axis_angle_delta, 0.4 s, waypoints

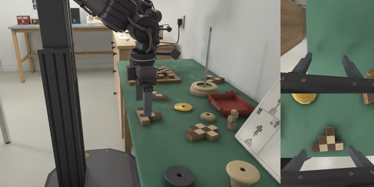R 171 -348 47, 0 0 -100, 6 -100 0, 101. L 330 309 34, 0 0 -100, -1 -100 0, 73. Base. Camera 73 -962 325, 13 92 -37, 99 -14 0

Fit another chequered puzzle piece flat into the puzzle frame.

right position: -0.1 0.0 0.0
left position: 0.5 2.0 5.7; rotation: 0.92 -0.33 -0.22 0.2
base: 0.0 0.0 0.0
